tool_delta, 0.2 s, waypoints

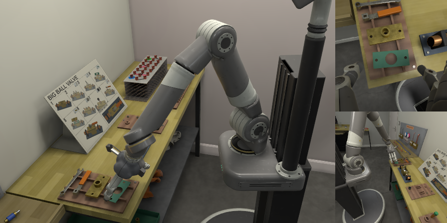R -211 860 909, -35 91 24, 53 -2 85, 133, tips 0 -79 176, 30 125 157, 0 77 178, -30 124 157. Base. Camera 932, -2 52 85, 100 4 0

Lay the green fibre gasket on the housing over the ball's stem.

R498501518501500498501t500501501i500500500m500500500r500500500 B500500500
